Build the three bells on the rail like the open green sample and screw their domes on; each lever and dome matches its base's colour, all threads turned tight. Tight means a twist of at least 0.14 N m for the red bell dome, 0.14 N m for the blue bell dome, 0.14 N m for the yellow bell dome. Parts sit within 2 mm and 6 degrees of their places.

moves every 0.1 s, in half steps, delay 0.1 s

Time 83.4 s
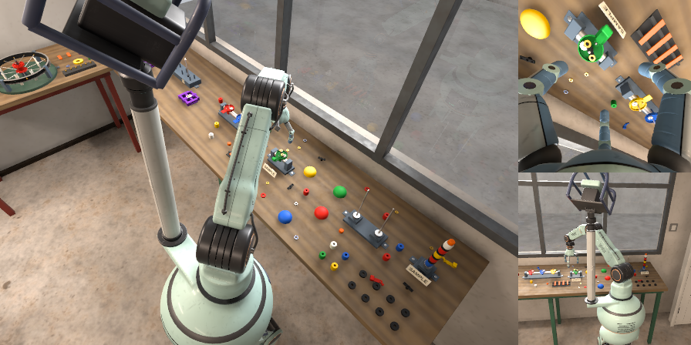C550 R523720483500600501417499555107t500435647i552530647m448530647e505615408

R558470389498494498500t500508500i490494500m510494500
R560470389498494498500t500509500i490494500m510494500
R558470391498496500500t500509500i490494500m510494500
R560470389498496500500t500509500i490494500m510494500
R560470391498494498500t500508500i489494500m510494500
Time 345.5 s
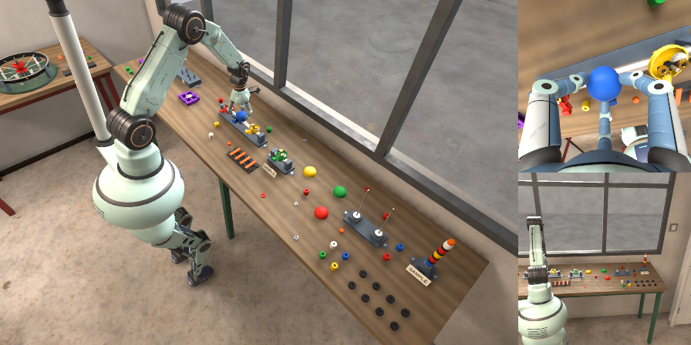C550 R480735538500600500476500403049t500467646i528516646m473516646e442608494

hold
hold
hold
R500494500t500504499i494497498m506497498
R500488500500492500500t500499500i500499500m501500500
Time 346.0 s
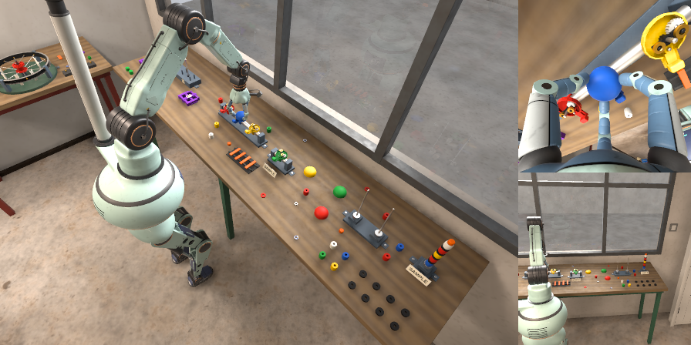C550 R480735538500600500449500414048t500467646i527516646m472515646e442608493

R500490500500454500500t500497500i502501500m498501500
R500496500500414500500t500494500i505502500m495503500
R500500500500392500500t500496500i505503500
R500500500500390500500t500497500i505503500m495503500
R500500500500390498500i504502501
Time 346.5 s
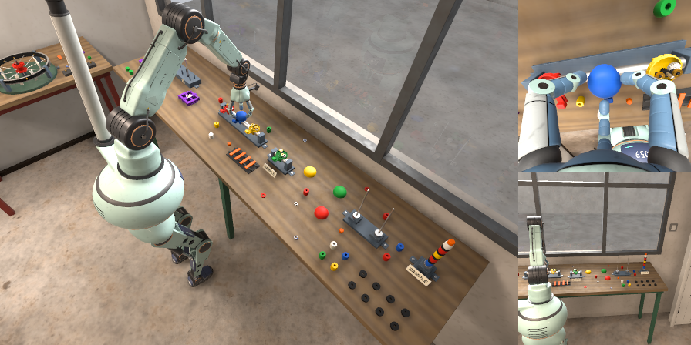C550 R480734538500600500521500402057t500462646i531518645m468518646e442607493

R500500500500388498500t500499501
R500500500500388500500t500499501
R500500500500386500500m499501501
R500500500500390500500i501500500
R500500500500388500500
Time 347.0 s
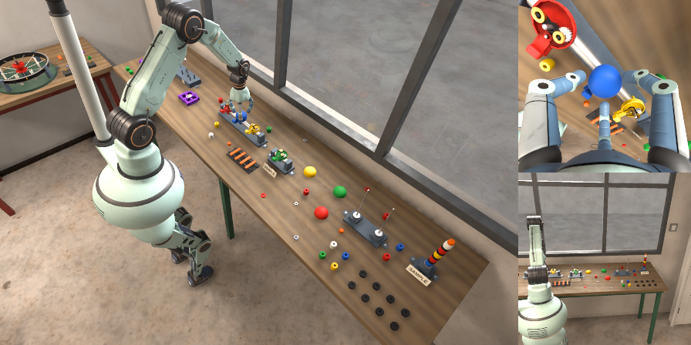C550 R480734538500600500595500469062t500461647i533520646m466520647e441607493

R500500500500388500500
R500500500500390498500
R500500500500388498500
R500500500500388500500
R500500500500388500500
